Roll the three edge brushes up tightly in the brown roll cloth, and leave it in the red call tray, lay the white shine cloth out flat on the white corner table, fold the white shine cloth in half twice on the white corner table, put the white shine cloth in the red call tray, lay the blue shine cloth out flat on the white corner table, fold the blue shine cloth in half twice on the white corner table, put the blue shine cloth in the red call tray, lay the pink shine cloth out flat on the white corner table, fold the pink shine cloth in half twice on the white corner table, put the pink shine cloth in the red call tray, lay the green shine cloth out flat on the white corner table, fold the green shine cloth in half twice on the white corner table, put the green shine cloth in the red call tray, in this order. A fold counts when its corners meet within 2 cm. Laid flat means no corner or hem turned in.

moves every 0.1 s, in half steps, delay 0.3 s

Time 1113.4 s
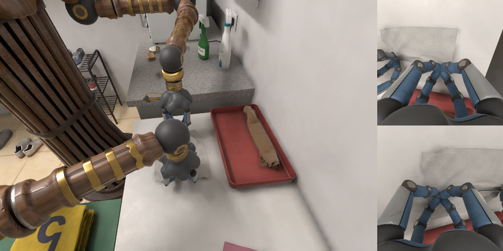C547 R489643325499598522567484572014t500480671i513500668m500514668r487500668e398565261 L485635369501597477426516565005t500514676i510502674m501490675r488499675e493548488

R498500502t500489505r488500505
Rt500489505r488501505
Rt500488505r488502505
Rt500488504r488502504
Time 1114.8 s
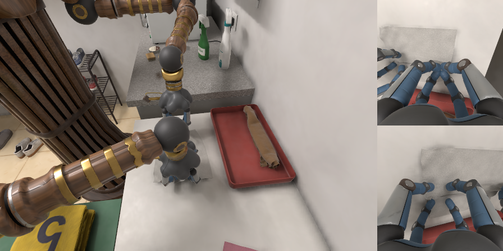C547 R490642325499598522567484572047t500467678i534500678m500534679r465502678e398565261 L485635369501597477426516565005t500514676i510501674m500490675r488499675e493548488

Rt500513494i477500488m500477487r521498489
R498508500t500509497m500484491
Rt500506499i491500496m500491496r509499496
R496502500t500503500
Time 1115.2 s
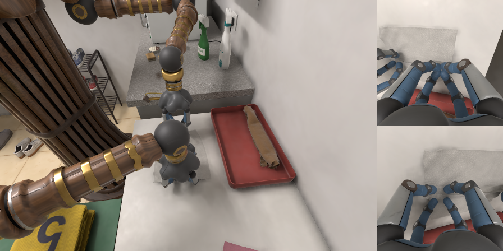C547 R489644323498598522568485572017t500480672i518500671m500517671r482501672e398566261 L485635369501597477426516565005t500514676i510501674m500490675r488499675e493548488

R498502500t500504499i491502496m501491496r507499497
R498502498i491502496m501491496
R498504498t500505498i490502495m501490495r509499496
R498504498i489502494m501489494
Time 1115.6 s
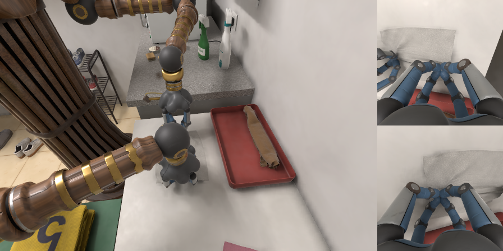C547 R489644323498597522567484572006t500486671i512498670m499512670r488501669e397566261 L485635369501597477426516565005t500514676i510501674m500490675r488499675e493548488

Rt500504499m501488494r508501496
R500502498i488502493r508501496
Rt500504498m501487492r509501495
R498504498t500505498i487501493m501486492 Li495499497
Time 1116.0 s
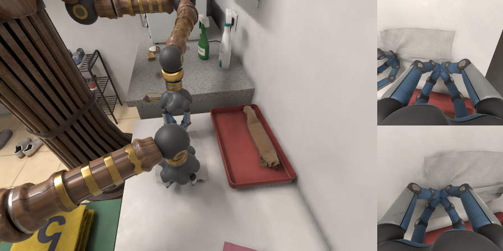C547 R489644322498597523567484572004t500488670i512498671m499512671r491499669e397566260 L485635369501597477426516565004t500514676i510501675m500490675r488499675e493548488

R498504498
R498504496r510501495
Rt500505498i486501492m501485491
R500506496r511500494
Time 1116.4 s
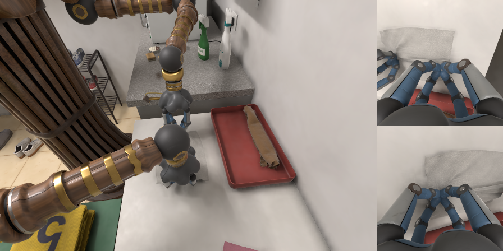C547 R489644322499597523567484572003t500489671i511499671m499512672r491500670e397566260 L485635369501597477426516565005t500514676i510501675m500490675r488499675e493548488

Rt500506497m501484490
R498506496i486501491r512500493
Rt500506497
R498506496i485501491m501483490
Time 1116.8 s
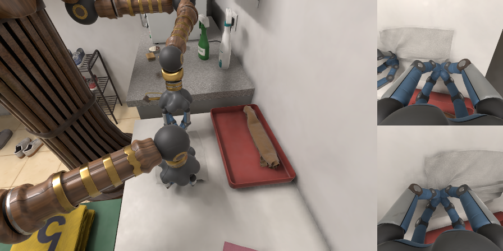C547 R489644321499597523567484572003t500489672i511499672m499512673r491500671e397566260 L485635369501597477425516565004t500514676i510501674m500490675r488499675e493548488

Rt500506497
R498504496
R498502496t500507497
R498500498m500482488r513500492
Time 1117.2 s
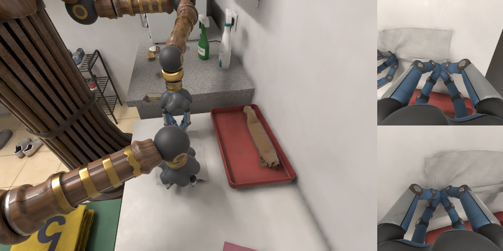C547 R489644321499597523567484572002t500490672i510500672m500512673r491500671e396566260 L485635369501597477425516565004t500514676i510502674m501490675r488499675e493548488

R498498500i485500490
R498496500i484500490
R498496500t500508495r514500491
R498496500t500508495i485500490m500483489r513500492
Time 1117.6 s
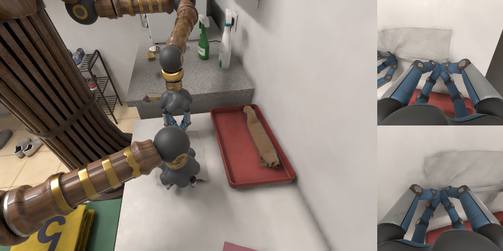C547 R489644320498597523567484572002t500490673i510500672m500511673r491500671e396566260 L485635369501597477425516565004t500514676i510502674m501490675r488499675e493548488

Rt500503499i493500496m500490495r506500497
Rt500499501i499500500m500496499r500500501
hold
Rt500501500i497500499
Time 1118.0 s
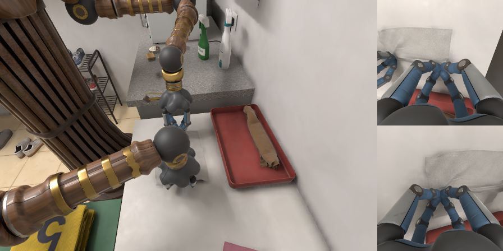C547 R489643320498597523567484572002t500489673i510500673m500511673r491500672e396566260 L485635369501597477426516565005t500514676i510502674m501490675r488499675e493548488

Ri496500498m500494497r502500499
Rr503500499
Rt500503499i494500497m500493496r504500498
hold
Rt500504498i492501496m500491495r506500497
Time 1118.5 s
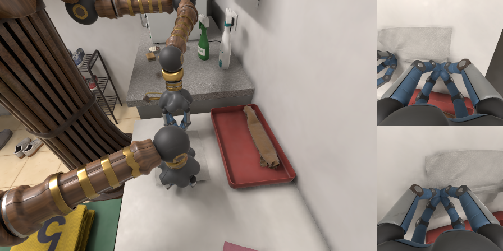C547 R489643320498597523567484572004t500488675i511500674m500511675r490500673e396566260 L485635369501597477426516565005t500514676i510502674m501489675r488499675e493547488

Rt500506497i489501494m500488493r509500495
Rt500508495i487500492m500485491r512500493
Rt500510494i484500490m500483489r514500491
Ri483500489m500482488r515500490
Rt500505497i491501495m500489494r508500496
Rt500502499i496501498m500494497r503500499
hold
Rt500504498i492500496m500490495r506500497
R498498502t500501499i496500497m500495496r502500498
R498494502t500488502i511500501m500510500r488500502
R498490502t500481502i526501503m500525503r474500504
R498488502500500498500t500476503i529501504m500528504r471501505
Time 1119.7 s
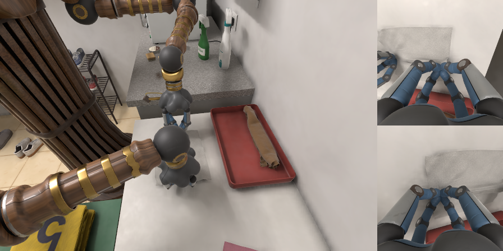C547 R489643320498597523567484572004t500488675i511499675m500511676r490500674e396566260 L485635369501597477426516565005t500514676i510502674m501489675r488499675e493548488

R500490502t500482502
R500492504r488500502
R501494508
R501496510r499500500e512492505
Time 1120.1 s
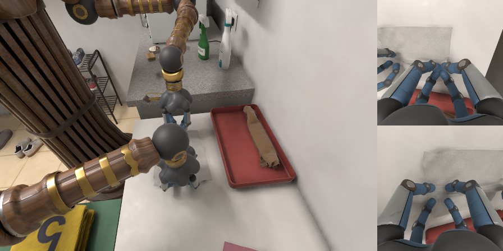C547 R489641320499597523567484572054t500464678i537500678m500537679r463500678e396565259 L485635369501597477426516565005t500514676i510501674m501490675r488499675e493548488

R503496512t500499500e515494507
R503494512
R501496510
R501498508
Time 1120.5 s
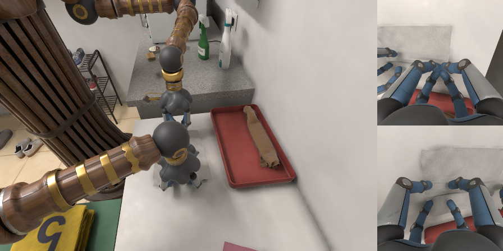C547 R490641322499597522567484572061t500460679i541500679m500540679r459500679e397564260 L485635369501597477425516565005t500514676i510502674m501489675r488499675e493548488

R501498508
R503498508
R502498506
R500498506
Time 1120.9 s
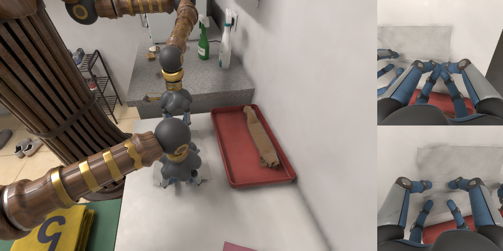C547 R491640323499597523567484572062t500459679i541500679m500540679r459500679e398564261 L485635369501597477426516565005t500514676i510502674m501489675r488499675e493548488

R500498506
R501498508
hold
R498496504
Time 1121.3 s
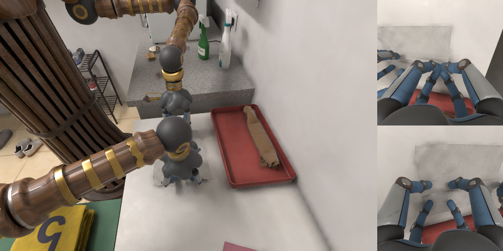C547 R491640324499597523567484572062t500459679i541500679m500540679r459500679e399564261 L485635369501597477426516565005t500514676i510502674m501489675r488499675e493548488

hold
R500498502
hold
hold
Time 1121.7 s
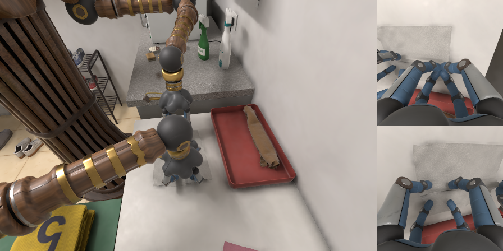C547 R491640325499597523567484572062t500459679i541500679m500540679r459500679e399564261 L485635369501597477426516565005t500514676i510502674m501489675r488499675e493548488

Rt500499500m500501500
R496498502t500494500i506500500m500507500r494500500
Rt500490500i510500500m500511500r490500500
R496498502
R496496504
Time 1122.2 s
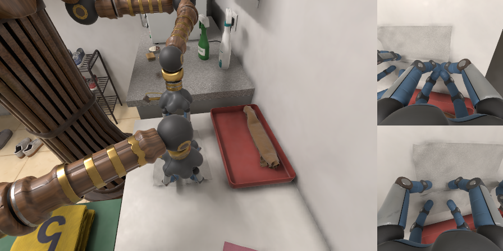C547 R491640325499597523567484572065t500457679i542500679m500542679r458500679e399564261 L485635369501597477426516565005t500514676i510502674m501489675r488499675e493548488

R494496504m500502500
hold
hold
R498498502
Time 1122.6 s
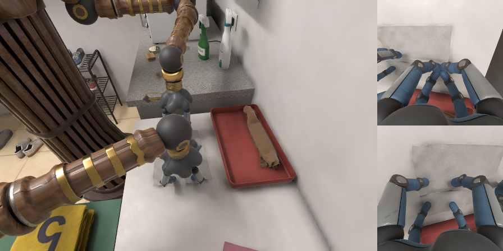C547 R491640326499597523567484572082t500449679i551500679m500551679r449500679e399564261 L485635369501597477426516565005t500514676i510502674m501489675r488499675e493548488

hold
R498502502
R498504500
R498506500
R498506502
R498506502m500499500r501500500
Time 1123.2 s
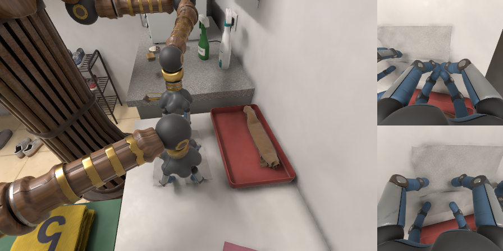C547 R491640326499597523567484572083t500449679i551500679m500551679r449500679e399564261 L485635369501597477426516565005t500514676i510502674m501489675r488499675e493548488

R498508500t500503500i495500499m500494499r505500499
R498508500t500507498i489500497m500488497r511500497
R498510500t500513496i480500494m500480493r519499494
R500510500t500516495i476500492m500476491r524499492
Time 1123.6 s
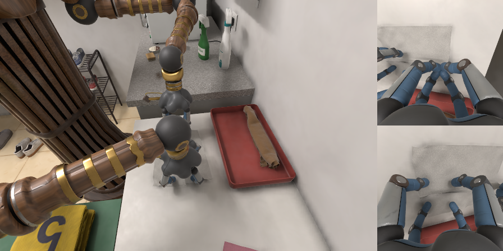C547 R490641325499598522567484572080t500451678i550500679m500550679r451501678e399565261 L485635369501597477426516565005t500514676i510502674m501489675r488499675e493548488

R500506500i483500494m500483494r517500494
R498502500t500505500i493500499m500493499r507500499
Rt500486507i518500508m500518508r482500508
R498498500t500483508i518500508m500518508r482500508
